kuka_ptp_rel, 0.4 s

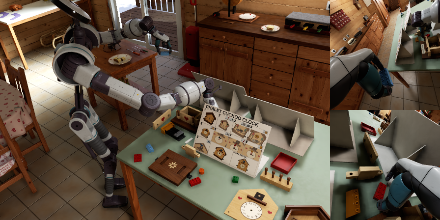R joints 68 20 -62 59 23 -105 116, 826 -244 57, -1 0 -100, 6 -100 0, 47, tips 22 12 153, 21 104 155, 9 54 93. L joints 45 63 -22 128 60 -83 31, 574 298 352, 1 0 -100, -97 26 -1, 34, tips 21 -24 153, 21 -101 155, 8 -56 78. Torso joints 551. Base. Camera 446 -1797 1295, 3 82 -58, 99 -10 -9

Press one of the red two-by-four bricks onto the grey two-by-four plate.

R: PTP_REL {A1 -1.06, A2 -1.05, A3 -0.14, A4 -3.33, A5 -1.09, A6 2.47, A7 0.20}
R: GRIP(46.4)
L: GRIP(18.8)
